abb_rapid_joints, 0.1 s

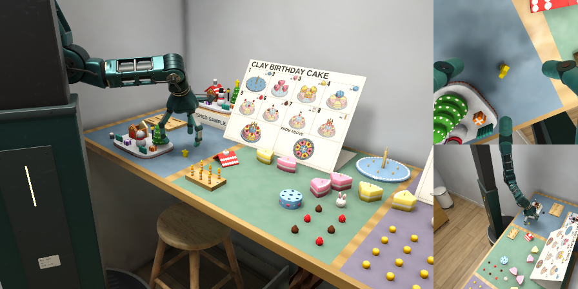R joints 100 11 82 37 -79 109, 74 -397 70, 0 0 -100, -85 52 0, 98, tips 0 -62 152, 48 28 152, -48 27 152. Torso joints 793. Base. Camera -928 -189 498, 87 -27 -41, -30 -95 0
MoveAbsJ [100.3,11.5,82.0,37.5,-79.4,108.5], vmax, fine, tool0;
g_MoveTo 98.2;
Set_thumb [0.0,-61.9,152.3];
Set_index [48.0,27.7,152.4];
Set_middle [-47.6,27.5,152.4];
Set_torso [792.9];
Set_base [0.0,0.0,0.0];

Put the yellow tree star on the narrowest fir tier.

MoveAbsJ [100.3,11.6,80.4,37.6,-78.2,107.9], vmax, fine, tool0;
g_MoveTo 79.0;
Set_thumb [0.0,-53.9,152.3];
Set_index [37.0,21.7,151.4];
Set_middle [-36.6,21.5,150.4];
Set_base [0.2,0.0,0.0];
